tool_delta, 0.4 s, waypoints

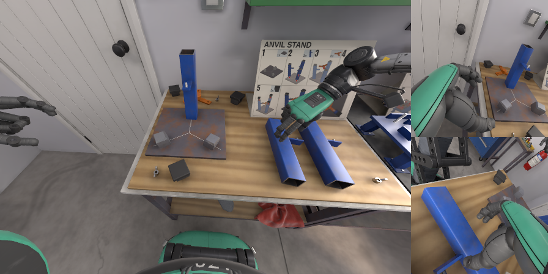R 279 345 296, -3 100 4, -92 -1 -40, 76, tips 15 1 125, 24 92 125, 7 92 125, -10 40 66, -22 39 59. L -366 211 209, 79 58 21, 18 11 -98, 72, tips 15 -4 124, 23 -90 125, 7 -90 126, -10 -40 66, -22 -39 59. Base. Head 4 42. Camera 454, -1 78 63, 100 1 0

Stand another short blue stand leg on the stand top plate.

R492499509495535546499t500500500i501501500m500500500r499500501l501499500 L500500500500500500501t500500500i501500500m500500500r500500500l500500500
